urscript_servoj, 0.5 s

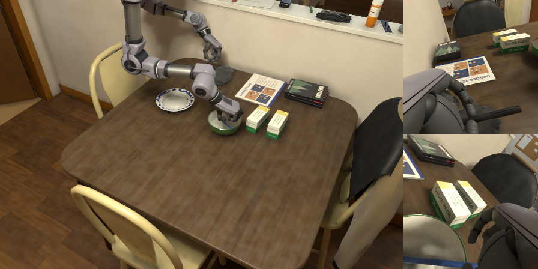R joints -11 2 106 17 -57 -21, 419 -239 844, 4 4 -100, 95 31 6, 17, tips 16 23 109, 23 67 110, 5 43 70, -12 42 61, -27 38 56. L joints -47 -1 128 27 -45 -6, 207 183 858, 0 -40 -92, -100 1 0, 0, tips 17 -34 107, 21 -52 110, 5 -45 62, -12 -43 56, -28 -40 51. Torso joints 574. Base. Camera 659 -1321 1752, -24 71 -67, 95 32 0
servoj([-0.1924, 0.0337, 1.8450, 0.2886, -0.9938, -0.3599]) # right
rq_move(211) # right
set_thumb([0.016, 0.023, 0.109]) # right
set_index([0.023, 0.067, 0.110]) # right
set_middle([0.005, 0.043, 0.070]) # right
set_ring([-0.012, 0.042, 0.061]) # right
set_little([-0.027, 0.038, 0.056]) # right
servoj([-0.8193, -0.0133, 2.2266, 0.4764, -0.7863, -0.1122]) # left
rq_move(255) # left
set_thumb([0.017, -0.034, 0.107]) # left
set_index([0.021, -0.052, 0.110]) # left
set_middle([0.005, -0.045, 0.062]) # left
set_ring([-0.012, -0.043, 0.056]) # left
set_little([-0.028, -0.040, 0.051]) # left
set_torso([0.574])
set_base([0.000, 0.000, 0.0000])

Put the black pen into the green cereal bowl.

servoj([-0.1943, 0.0368, 1.9167, 0.2802, -1.0621, -0.3357]) # right
rq_move(216) # right
set_thumb([0.016, 0.025, 0.109]) # right
set_middle([0.005, 0.043, 0.074]) # right
set_ring([-0.011, 0.040, 0.066]) # right
set_little([-0.027, 0.038, 0.059]) # right
rq_move(254) # left
set_thumb([0.019, -0.045, 0.102]) # left
set_index([0.021, -0.043, 0.105]) # left
set_little([-0.027, -0.040, 0.051]) # left
